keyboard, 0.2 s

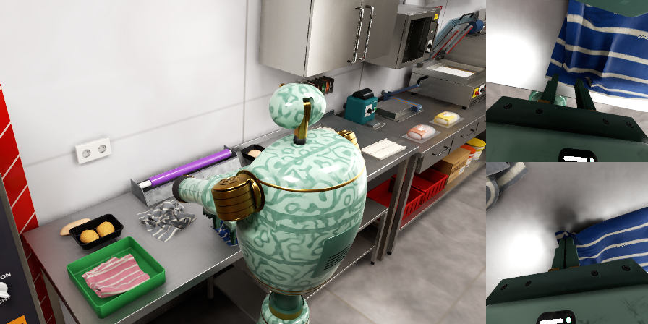R -84 1091 1407, 3 100 0, 74 -2 68, 1. L 4 1085 1314, -1 100 1, 74 0 68, 32. Base. Camera 1105, 1 48 88, 100 -3 0

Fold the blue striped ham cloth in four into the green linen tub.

R> x1 L> a1 f1 s2 i1 j1 z3
